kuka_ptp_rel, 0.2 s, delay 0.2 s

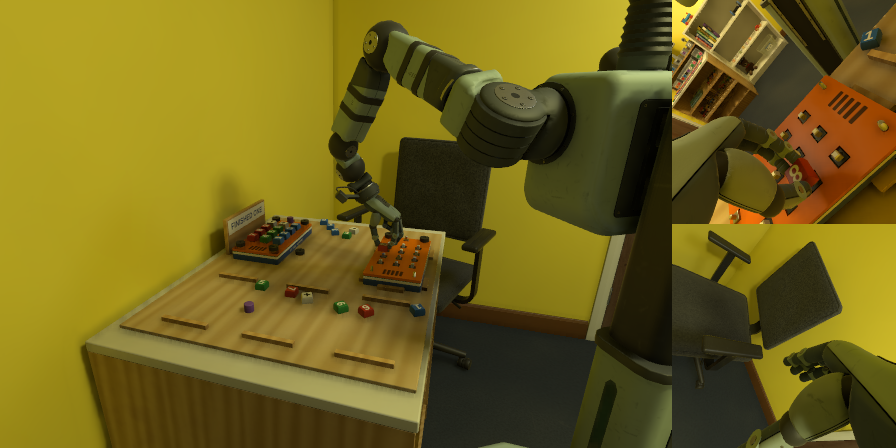R joints 143 53 51 130 66 10 -14, 460 -248 245, 0 0 -100, 100 -10 0, 81, tips 13 -10 103, 18 89 104, 3 90 105, -11 90 102. L joints 123 16 -19 102 -38 -46 -123, 376 272 75, -3 4 -100, 50 87 2, 17, tips 13 -23 104, 20 -53 106, 5 -53 105, -9 -36 47. Torso joints 708. Base. Camera -449 585 433, 92 -21 -33, -23 -97 0

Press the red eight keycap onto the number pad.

R: PTP_REL {A1 0.03, A2 0.05, A3 -0.01, A4 0.04, A5 0.01, A6 0.01, A7 -0.01}
L: PTP_REL {A1 -0.55, A2 0.04, A3 0.17, A4 -0.33, A5 0.03, A6 0.23, A7 -0.02}
L: GRIP(1.9)
L: SET_thumb({thumb_x -1.0, thumb_y -0.7, thumb_z -0.4})
